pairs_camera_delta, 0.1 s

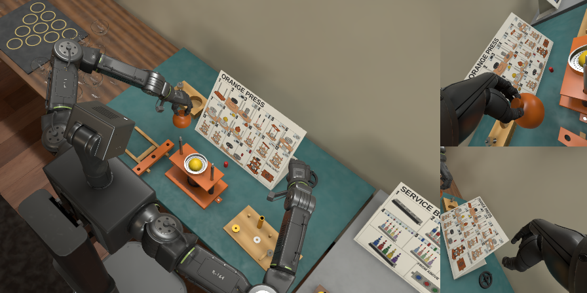R 223 79 1425, 1 12 99, 15 -98 12, 19, tips 12 18 104, 13 61 105, 5 36 62, -8 33 56, -18 33 50. L -144 -129 1718, -6 53 85, -97 17 -17, 16, tips 12 -22 104, 20 -50 105, 5 -52 105, -8 -36 47, -18 -35 42. Base. Camera 1622, 5 -52 -85

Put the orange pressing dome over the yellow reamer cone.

R: position x=+0 y=+0 z=+0 thumb thumb_x=+0 thumb_y=+0 thumb_z=+0 index index_x=+0 index_y=+0 index_z=+0 middle middle_x=+0 middle_y=+0 middle_z=+0 ring ring_x=+0 ring_y=+0 ring_z=-1 little little_x=+0 little_y=+0 little_z=+0 | L: position x=+52 y=+27 z=-51 rotation rx=-0.2 ry=+0.4 rz=+0.5 grip=-15 thumb thumb_x=+2 thumb_y=-18 thumb_z=-6 index index_x=-3 index_y=+9 index_z=-4 middle middle_x=+0 middle_y=+9 middle_z=-4 ring ring_x=+0 ring_y=+0 ring_z=+0 little little_x=+0 little_y=+0 little_z=+0 | base forward=+0 left=+0 turn_left=+0.0
